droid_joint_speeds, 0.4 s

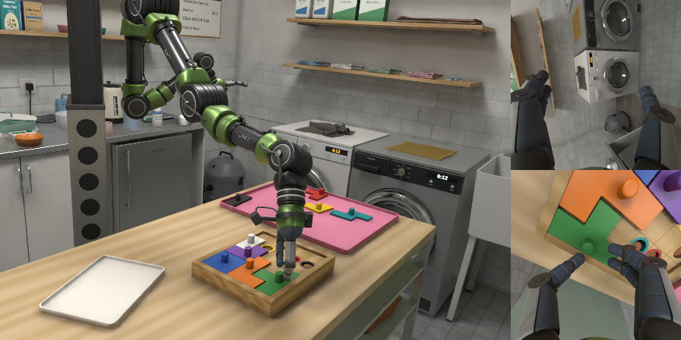R joints 70 42 42 -26 -56 -132, 283 -860 72, 4 4 -100, 31 95 5, 33, tips 0 -25 145, 12 26 146, -12 25 147. L joints 5 -8 138 -2 -106 5, 518 271 274, 88 16 -44, -44 -8 -90, 126, tips 0 75 145, 12 -74 147, -12 -74 147. Torso joints 740. Base. Camera -104 -1622 548, 35 89 -29, 94 -34 7

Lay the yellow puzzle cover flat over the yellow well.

[-0.53, 0.01, -0.05, -0.46, -0.79, 1.81, 0.74, 0.000, 0.000, 0.000, 0.000, -0.003, 0.000, 0.000, 0.000, 0.000, 0.00, 0.00, 0.01, 0.00, 0.00, 0.00, 0.00, 0.000, 0.000, 0.000, 0.000, 0.000, 0.000, 0.000, 0.000, 0.000, 0.000, 0.000, 0.000, 0.000]
